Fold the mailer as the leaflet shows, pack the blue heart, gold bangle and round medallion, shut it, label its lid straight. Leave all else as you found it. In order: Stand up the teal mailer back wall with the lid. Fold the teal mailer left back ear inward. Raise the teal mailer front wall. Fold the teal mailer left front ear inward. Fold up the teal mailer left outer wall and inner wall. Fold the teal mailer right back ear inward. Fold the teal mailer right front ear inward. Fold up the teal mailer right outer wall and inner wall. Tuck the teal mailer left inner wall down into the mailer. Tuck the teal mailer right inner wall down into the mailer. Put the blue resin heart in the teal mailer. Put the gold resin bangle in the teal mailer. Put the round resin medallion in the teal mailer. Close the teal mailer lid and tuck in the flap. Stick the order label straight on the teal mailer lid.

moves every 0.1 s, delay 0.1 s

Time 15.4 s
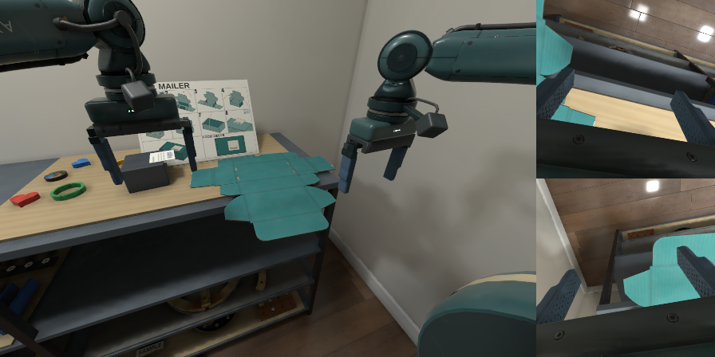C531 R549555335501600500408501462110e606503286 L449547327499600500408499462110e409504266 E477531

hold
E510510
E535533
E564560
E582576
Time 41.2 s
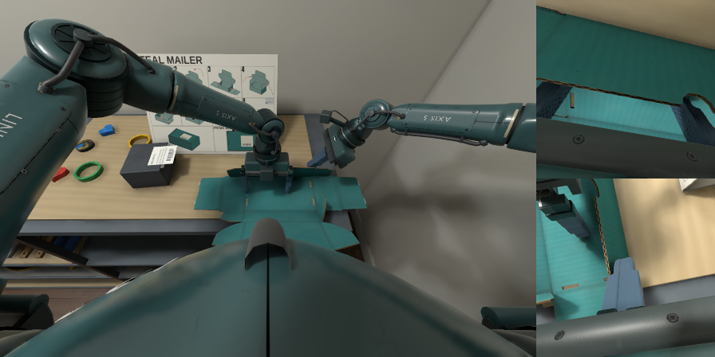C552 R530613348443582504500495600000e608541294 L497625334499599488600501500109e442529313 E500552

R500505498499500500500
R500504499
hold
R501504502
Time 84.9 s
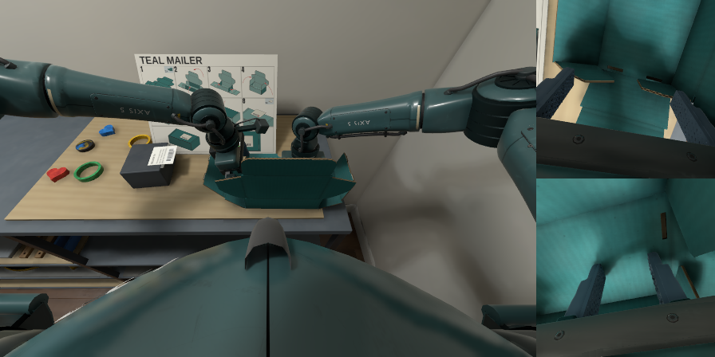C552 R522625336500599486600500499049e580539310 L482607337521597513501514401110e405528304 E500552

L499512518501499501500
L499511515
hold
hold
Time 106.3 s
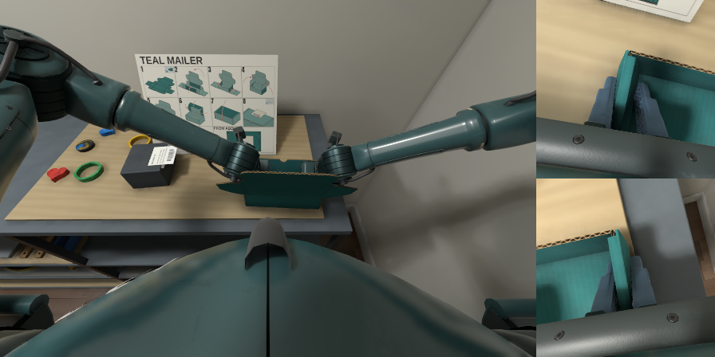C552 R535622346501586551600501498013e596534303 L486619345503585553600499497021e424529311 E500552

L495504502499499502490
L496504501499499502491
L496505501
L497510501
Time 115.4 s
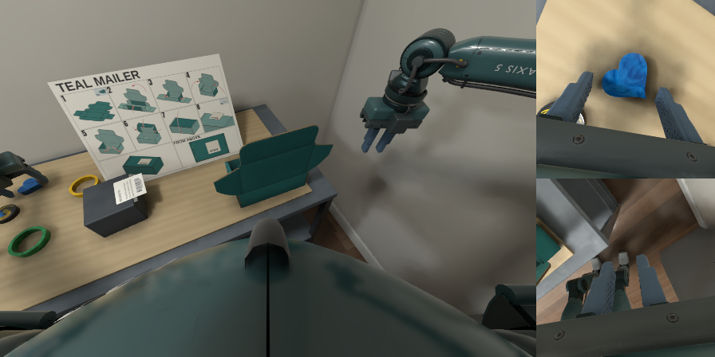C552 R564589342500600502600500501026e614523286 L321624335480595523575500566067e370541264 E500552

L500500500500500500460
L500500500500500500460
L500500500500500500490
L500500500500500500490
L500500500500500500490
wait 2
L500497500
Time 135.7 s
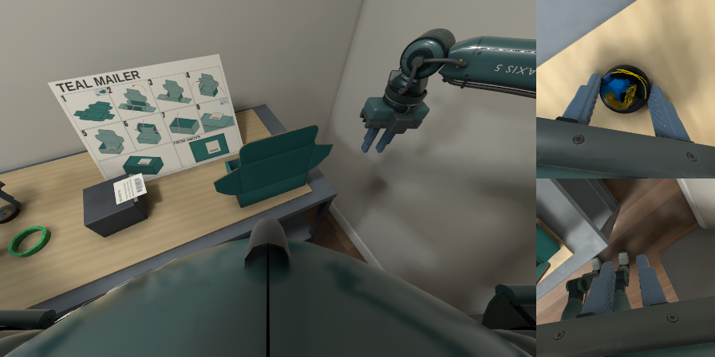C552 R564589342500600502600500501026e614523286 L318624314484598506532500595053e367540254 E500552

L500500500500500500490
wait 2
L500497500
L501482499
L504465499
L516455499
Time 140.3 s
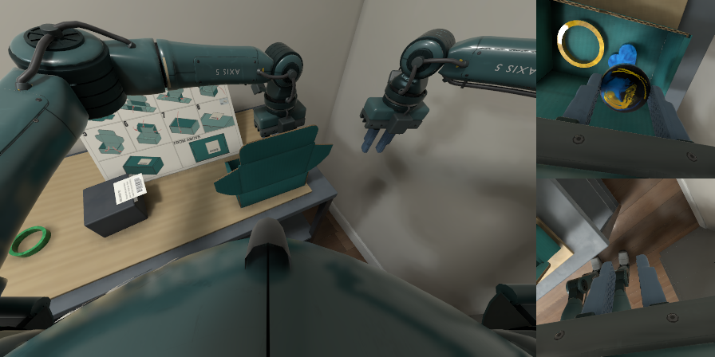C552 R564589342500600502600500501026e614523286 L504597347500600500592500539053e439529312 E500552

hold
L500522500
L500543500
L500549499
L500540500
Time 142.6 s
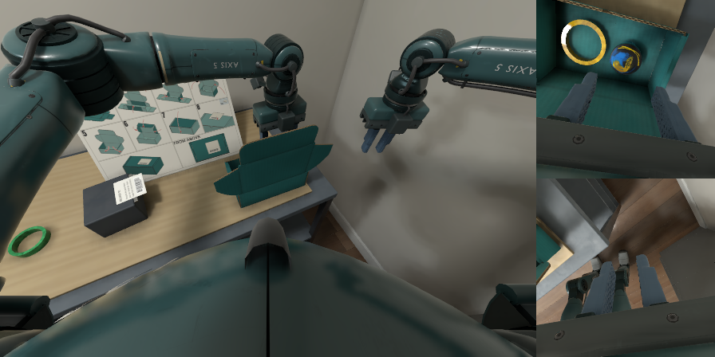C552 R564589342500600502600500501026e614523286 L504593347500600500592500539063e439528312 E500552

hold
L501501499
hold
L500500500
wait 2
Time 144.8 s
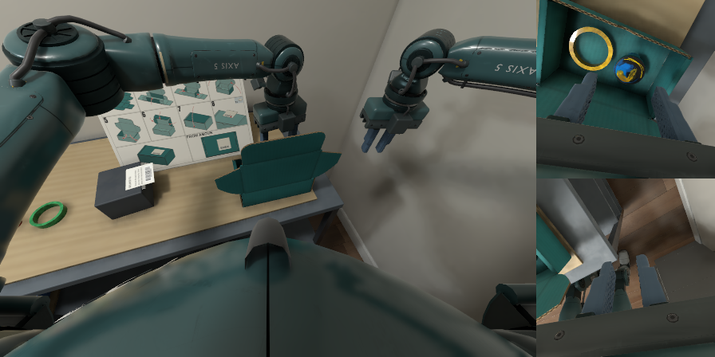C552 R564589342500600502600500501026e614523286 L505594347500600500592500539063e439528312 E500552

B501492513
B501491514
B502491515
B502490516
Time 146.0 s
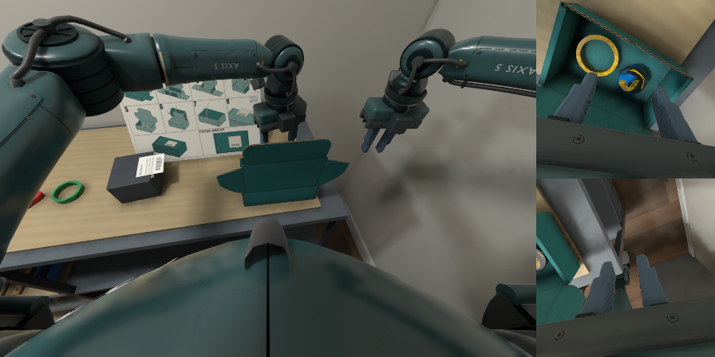C552 R564589342500600502600500501026e614523286 L505594347500600500592500539063e439528312 E500552

B502490516
B502490516
B501490515
B501491514
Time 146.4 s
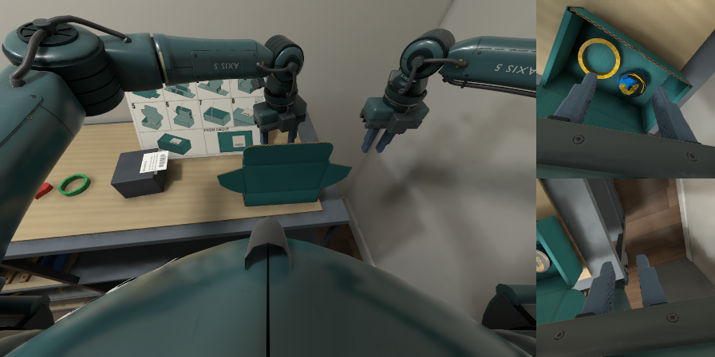C552 R564589342500600502600500501026e614523286 L505594347500600500592500539063e439528312 E500552

B502492513
B502493513
B501493512
B501494510
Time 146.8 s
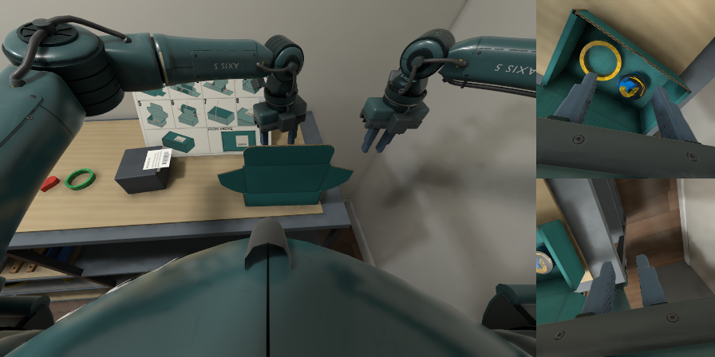C552 R564589342500600502600500501026e614523286 L505594346500600500592500539063e439528312 E500552

B501494508
B501495507
B500496506
B500498505
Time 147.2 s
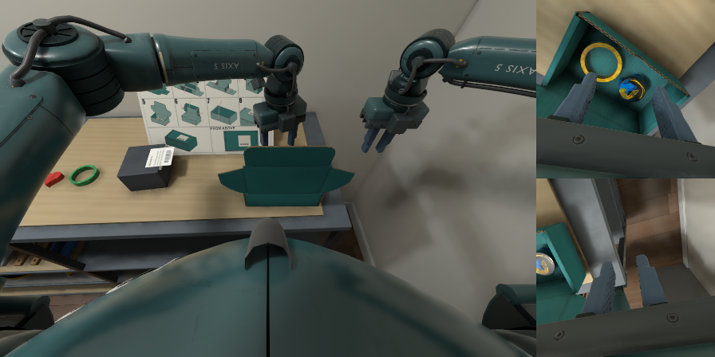C552 R564589342500600502600500501026e614523286 L505594346500600500592500539063e439528312 E500552

B500498503
hold
hold
hold
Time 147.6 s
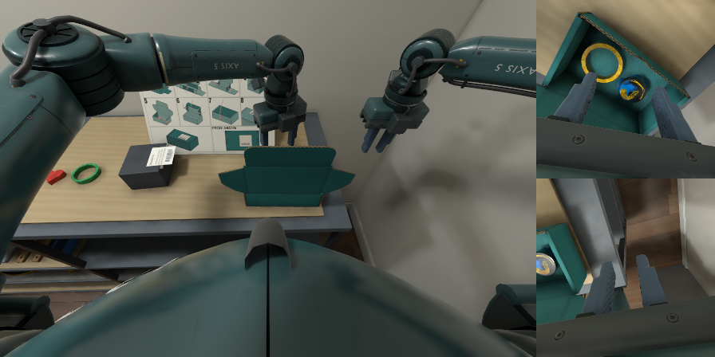C552 R564589342500600502600500501026e614523286 L505594346500600500592500539063e439528312 E500552

hold
hold
hold
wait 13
R499484483505493508520 L486495499505514488481
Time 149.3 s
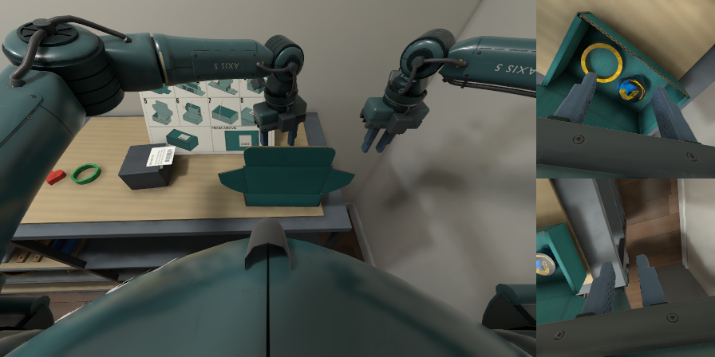C552 R564589342500600502600500501026e614523286 L505594347500600500592500539063e439528312 E500552

R498468465509487516500 L473490497511529476500
R496459455512484519500 L464485493515535469500
R496458454512483520500 L465485492516537468500
R497460455512483521500 L467486491519535470500
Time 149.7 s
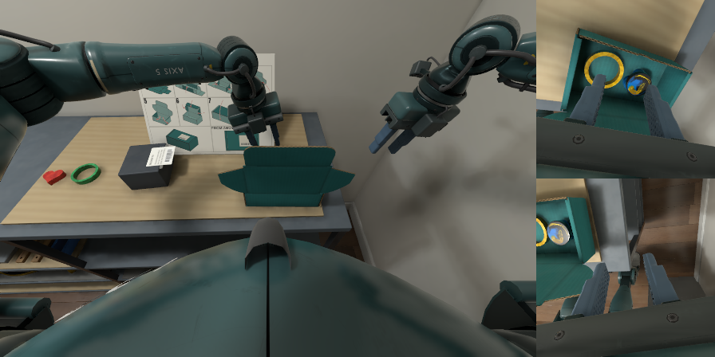C552 R564578330481597511597517517044e625525269 L496590345530595508595470505044e413532307 E500552

R497461456511483520500 L471486488523532472500
R496469464511483520500 L474485484526529474500e451537452
R496489485512482521500 L478486482529525476500e461535452
R496507503512482522500 L481488481530521478500
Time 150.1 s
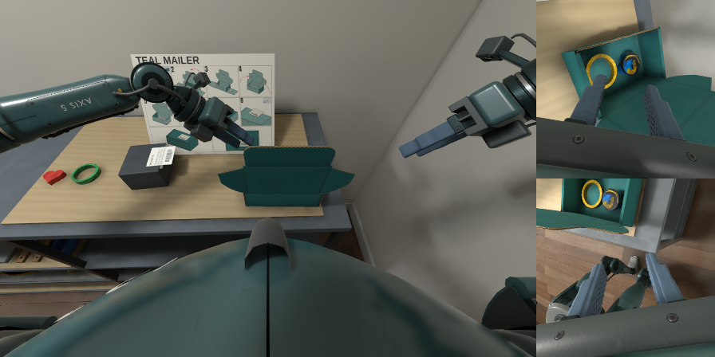C552 R562563313450584519581538544046e633534244 L483583339570570510565443450044e386546288 E500552

R497519517511483522500 L485488480531518479500
R498527526511484520500 L487488479531516480500
R498533531512484519500 L488488478531515480500
R498536531514484519500 L489488477532515479500
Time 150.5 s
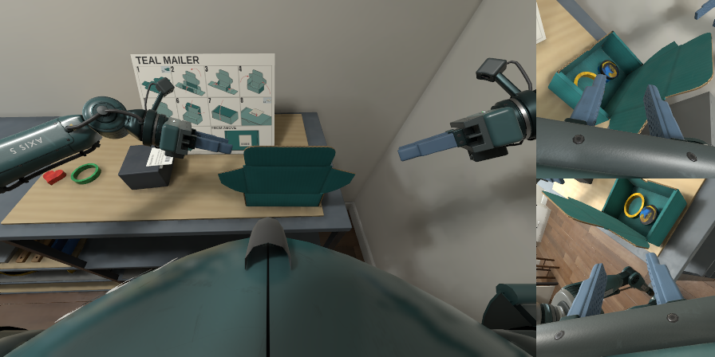C552 R561569318422561514552550569046e634536241 L477578330591539513530460414044e375556269 E500552

R497536528516484520500 L491488476533515479500
R496532515521485522500 L499489479530513481500
R495522487530487523500 L520492486520509487500
R493512462536490522500 L532496492511505493500
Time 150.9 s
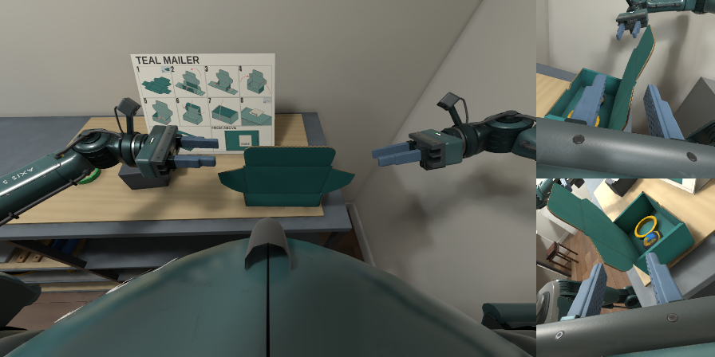C552 R559585328406533504519542589046e630539258 L473572321600507504504498400044e374566258 E500552

R488504450537493520500 L523497495505502497500
R480500456531496516500
R468499476518498509500
R465499495
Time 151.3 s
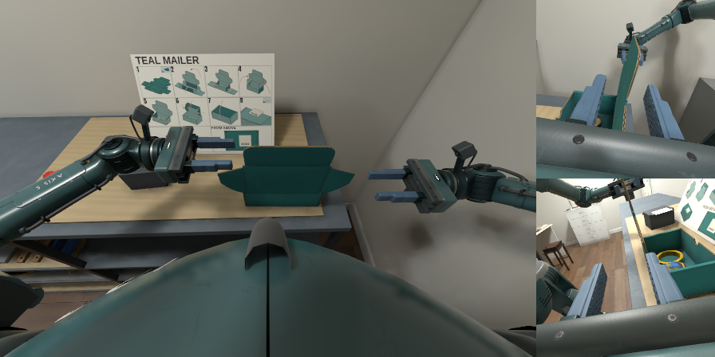C552 R554588310400503501501498600046e632544252 L482571319600500500500508400044e378573262 E500552

R478500502
L501501500
hold
L500500500
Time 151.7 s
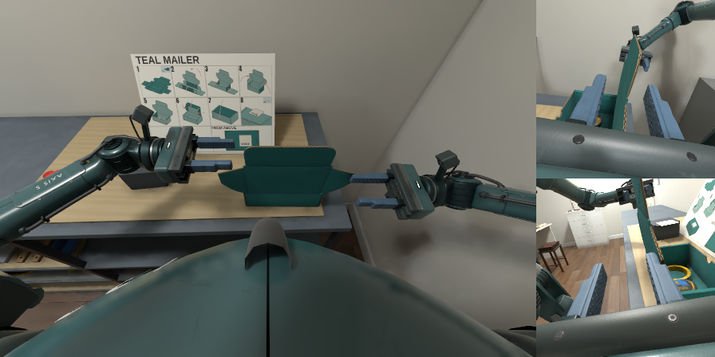C552 R544588309400500501501492600046e631545255 L482571319600500500500508400044e378573262 E500552

R500500500
hold
hold
L499500501
hold
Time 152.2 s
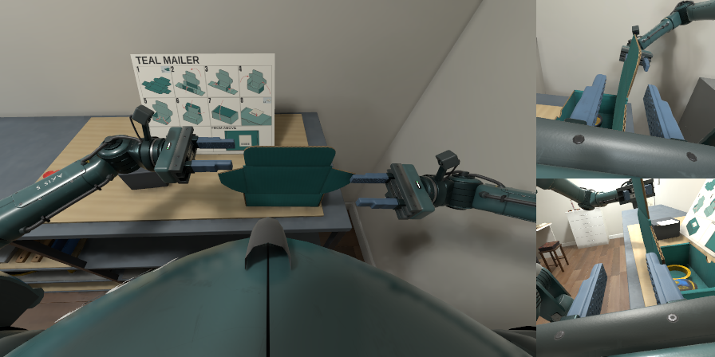C552 R544588309400500501501492600046e631545255 L482571319600500500500508400044e378573262 E500552

hold
hold
R499501500 L514499498
R499502501 L527499496499500500460
R499502501 L529499497499500500460
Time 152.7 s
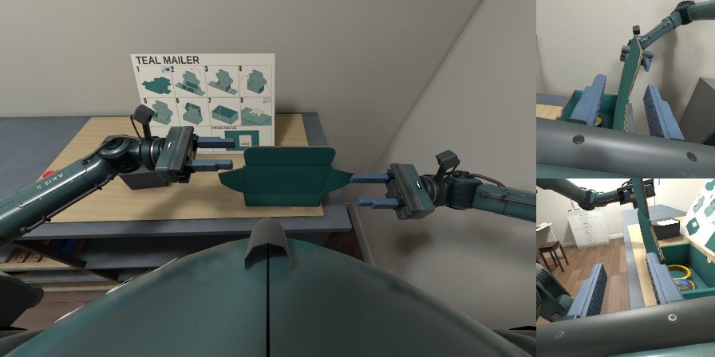C552 R544588309400500501501492600046e631545255 L484571319600500500500508400044e379573263 E500552

R499501502 L521499499500500500460
R497499511e497500512 L511500500500500500466e504500507
R494498521
R489498525
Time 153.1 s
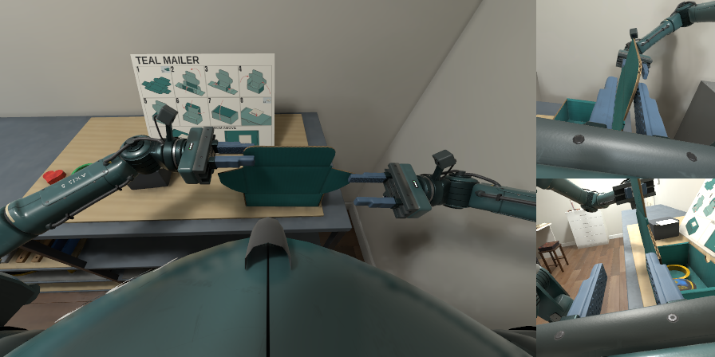C552 R543588311400500500500492600046e630546258 L493571318600500499499508400016e383575268 E500552

R485498522499500500500
R479498517
R474499512
R471499505
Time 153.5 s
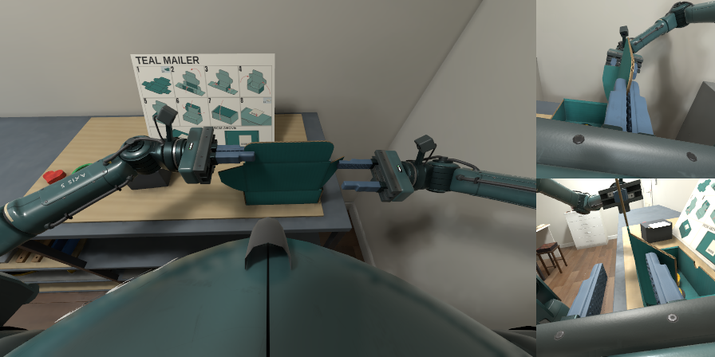C552 R538588320400500501501493600046e627548266 L492571318600500501501508400002e382575267 E500552

R471500499
R471501494e493504512
R473501493500499500460e494504510
R481500494500499500460e496502507
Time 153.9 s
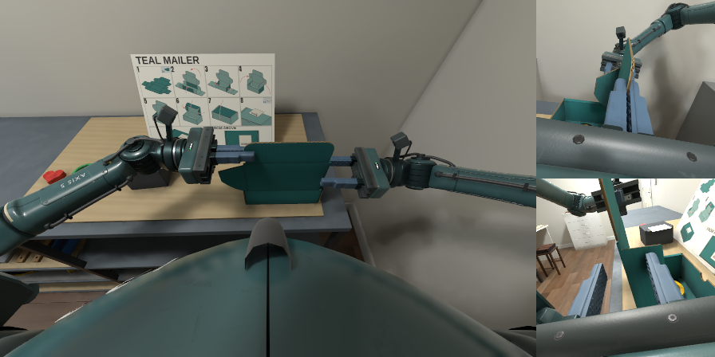C552 R526588321400500501501493600046e624550271 L492571318600500501501508400002e382575267 E500552

R491500497500500500460
R496500500500500500467
hold
R498500499
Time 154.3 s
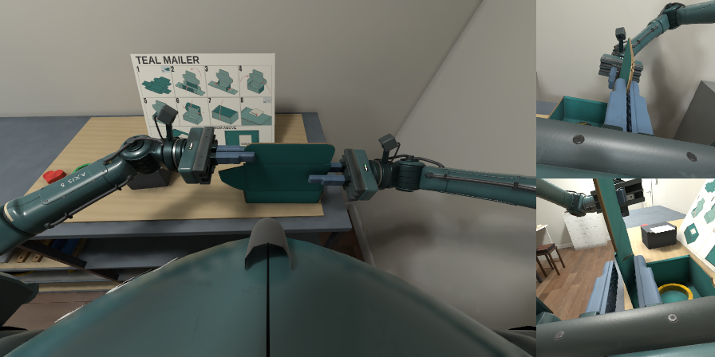C552 R521587320400500501501493600016e623551273 L493571318600500499499507400002e383575268 E500552

hold
hold
L501500501500500500518
hold
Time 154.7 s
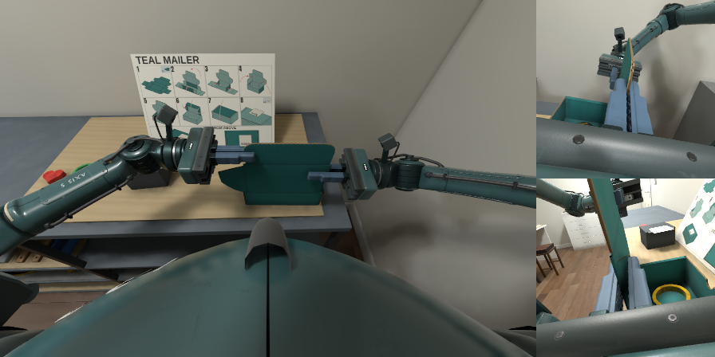C552 R521587321400501501501492600008e622551273 L493571318600500499499507400002e383575268 E500552

L501500501
hold
hold
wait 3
L489501500
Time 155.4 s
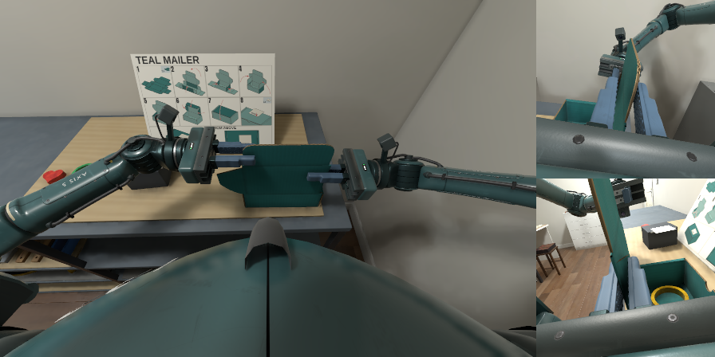C552 R521587320400500500500493600008e622551274 L493571318600500499499507400020e383575268 E500552

L469501499
L458509493500499500480
L461522482
L474535485
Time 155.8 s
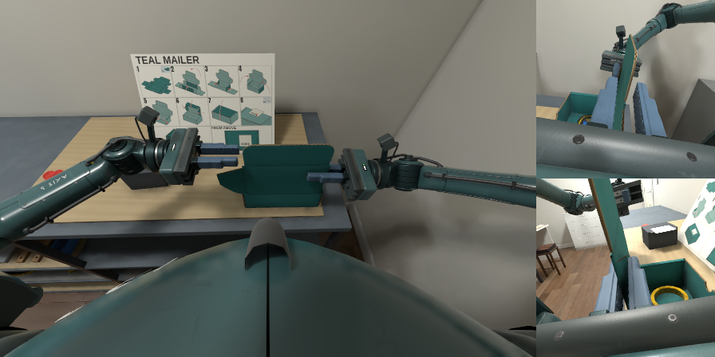C552 R521587320400500500500493600008e622551274 L482572317600500500500507400019e378572261 E500552

L487543501
L498537517
L506520526e517515521
L513506530
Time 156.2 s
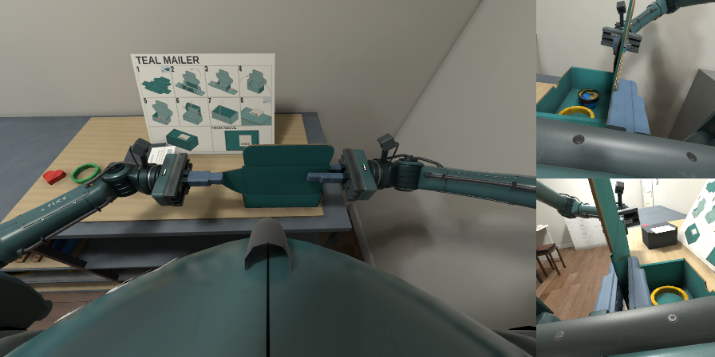C552 R521587320400500501501493600008e622551274 L475587316600499500500507400000e378577255 E500552

L520501528500500501500
L524500524
L525499521
R500500501497498500500 L519500517497499502500
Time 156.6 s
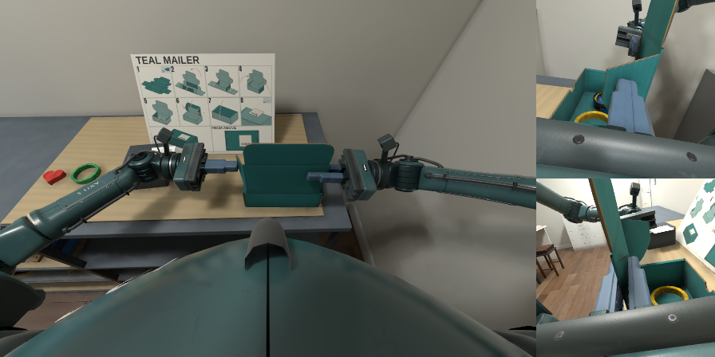C552 R521587320400500502502493600008e623551273 L482589328600500499499507400000e386581266 E500552

R500500506490498500500 L509503512491499504500
R499501512484498500500 L502506511484499507500
R499502515479499501500 L499509511479498510500
R499504517476499501500 L498511512476497511500
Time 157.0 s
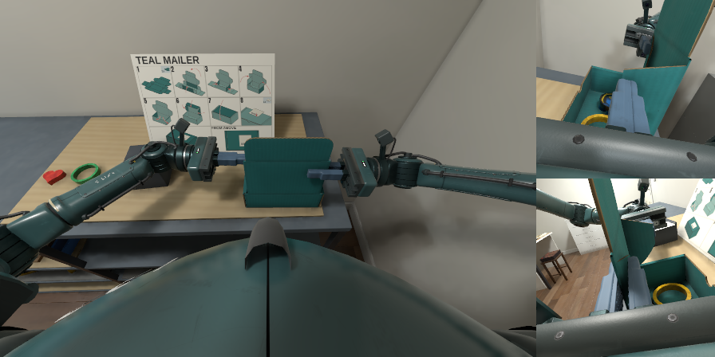C552 R521588323400501501501506600008e621550276 L487590334600506499500494400000e390580273 E500552

R499506518474499501500 L498512511474496512500
R499508519473500501500e488499517 L497513510474495512500
R499510518473500501500e487498518 L497513509475494512500
R498511516475500500500 L498512507477494511500
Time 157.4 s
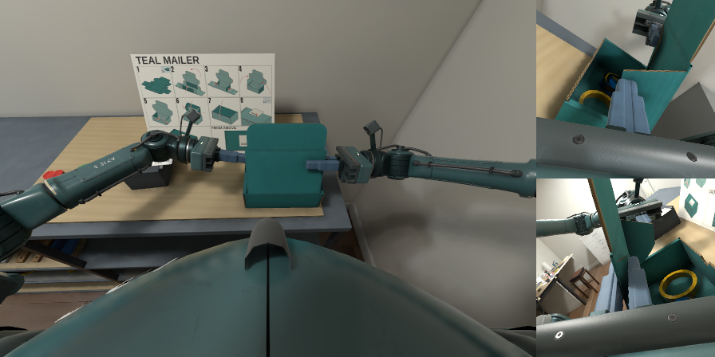C552 R521590330400500500500541591008e617550282 L486596339597523500509460409000e389573279 E500552

R498511514478500500500 L498510506480493510500
R499508510484500501500 L499507505486495507500
L500503502493498503500
R499502501
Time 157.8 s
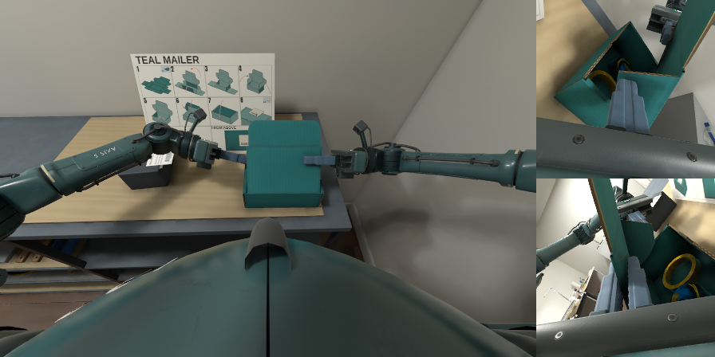C552 R521593336400500500500567574008e613550287 L485600341593537500524438425000e389567283 E500552

L500500500
hold
L495490501496496506500
L487471503488488516500
